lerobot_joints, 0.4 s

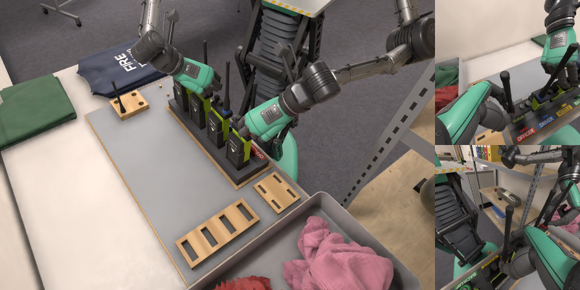R joints 60 11 -71 57 101 -95 -56, 392 -1 228, -46 -22 -86, -32 95 -6, 26, tips 15 26 124, 24 68 125, 7 67 125, -10 40 66, -21 39 60. L joints 17 44 -20 99 70 -70 9, 446 194 230, -30 -37 -88, -92 36 17, 11, tips 14 -33 124, 23 -58 125, 6 -59 126, -10 -41 57, -21 -40 52. Torso joints 455. Base. Camera 888 442 786, -48 -39 -79, -63 78 0
{"right_j1.pos": 60.3, "right_j2.pos": 11.5, "right_j3.pos": -70.6, "right_j4.pos": 56.6, "right_j5.pos": 101.2, "right_j6.pos": -94.6, "right_j7.pos": -56.2, "right_grip.pos": 28, "right_thumb_x.pos": 14.9, "right_thumb_y.pos": 26.1, "right_thumb_z.pos": 124.2, "right_index_x.pos": 23.6, "right_index_y.pos": 67.7, "right_index_z.pos": 125.2, "right_middle_x.pos": 6.9, "right_middle_y.pos": 67.5, "right_middle_z.pos": 125.4, "right_ring_x.pos": -9.7, "right_ring_y.pos": 40.1, "right_ring_z.pos": 65.7, "right_little_x.pos": -21.0, "right_little_y.pos": 38.9, "right_little_z.pos": 59.7, "left_j1.pos": 17.1, "left_j2.pos": 43.8, "left_j3.pos": -20.3, "left_j4.pos": 99.4, "left_j5.pos": 69.9, "left_j6.pos": -69.9, "left_j7.pos": 9.0, "left_grip.pos": 11, "left_thumb_x.pos": 14.3, "left_thumb_y.pos": -32.6, "left_thumb_z.pos": 124.4, "left_index_x.pos": 23.5, "left_index_y.pos": -58.5, "left_index_z.pos": 125.0, "left_middle_x.pos": 6.3, "left_middle_y.pos": -58.6, "left_middle_z.pos": 125.8, "left_ring_x.pos": -9.7, "left_ring_y.pos": -41.2, "left_ring_z.pos": 57.3, "left_little_x.pos": -21.3, "left_little_y.pos": -40.3, "left_little_z.pos": 51.9, "t1.pos": 454.6, "forward.pos": 0.0, "left.pos": 0.0, "turn_left.pos": 0.0}

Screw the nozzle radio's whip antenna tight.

{"right_j1.pos": 60.3, "right_j2.pos": 11.5, "right_j3.pos": -70.5, "right_j4.pos": 56.7, "right_j5.pos": 101.3, "right_j6.pos": -94.6, "right_j7.pos": -56.1, "right_grip.pos": 28, "right_thumb_x.pos": 14.8, "right_thumb_y.pos": 26.2, "right_thumb_z.pos": 124.2, "right_index_x.pos": 23.9, "right_index_y.pos": 68.5, "right_index_z.pos": 125.5, "right_middle_x.pos": 6.8, "right_middle_y.pos": 67.1, "right_middle_z.pos": 125.3, "right_ring_x.pos": -9.8, "right_ring_y.pos": 40.1, "right_ring_z.pos": 65.3, "right_little_x.pos": -20.8, "right_little_y.pos": 38.8, "right_little_z.pos": 59.8, "left_j1.pos": 37.4, "left_j2.pos": 34.8, "left_j3.pos": -31.9, "left_j4.pos": 75.2, "left_j5.pos": 82.1, "left_j6.pos": -91.4, "left_j7.pos": -33.4, "left_grip.pos": 0, "left_thumb_x.pos": 17.3, "left_thumb_y.pos": -51.6, "left_thumb_z.pos": 117.4, "left_index_x.pos": 22.5, "left_index_y.pos": -51.5, "left_index_z.pos": 122.0, "left_middle_x.pos": 5.6, "left_middle_y.pos": -47.9, "left_middle_z.pos": 120.7, "left_ring_x.pos": -10.6, "left_ring_y.pos": -41.9, "left_ring_z.pos": 56.7, "left_little_x.pos": -21.6, "left_little_y.pos": -41.8, "left_little_z.pos": 50.5, "t1.pos": 454.6, "forward.pos": 0.0, "left.pos": -0.1, "turn_left.pos": 0.0}
